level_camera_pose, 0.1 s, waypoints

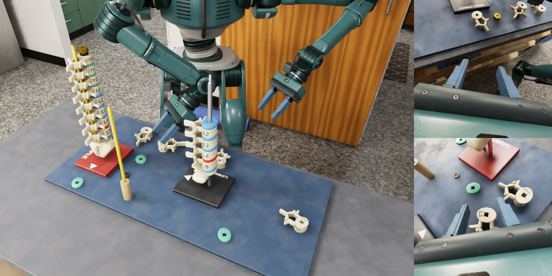R -145 631 832, -65 69 -31, -43 0 90, 54. L 195 588 896, -61 70 -37, -52 0 85, 55. Base. Camera 701, 0 61 79, 100 0 0
R464658458435569469457500590054 L549647474439570463448500585055 B500500500

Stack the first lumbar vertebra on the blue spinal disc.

R465662459437569464451500587054 B500500501
